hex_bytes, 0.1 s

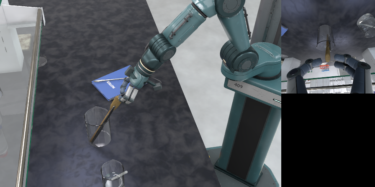R -67 755 839, -58 81 -9, 8 -5 -100, 25, tips 0 -20 109, 10 19 109, -10 19 109. Camera 1818, 0 66 75, 100 0 0

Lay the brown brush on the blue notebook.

7FF7F285A800800800C2C800800800800800800800800800
